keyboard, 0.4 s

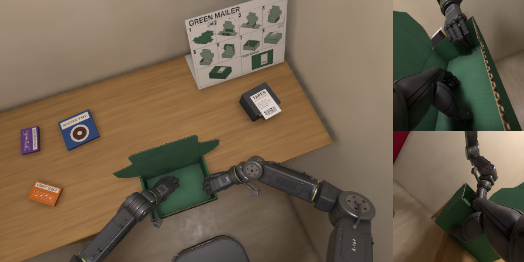R 54 960 109, -30 95 -6, -89 -30 -34, 11, tips 14 28 104, 17 52 104, 3 53 103, -10 53 102, -23 55 91. L -106 974 100, 0 100 0, -70 1 -72, 63, tips 12 -1 105, 17 -75 105, 3 -77 105, -11 -79 102, -23 -80 90. Base. Camera 1788, 0 94 34, 100 0 0

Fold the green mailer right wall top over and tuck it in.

R> r2 i1 j2 x11 little 1 1 0 L> z3
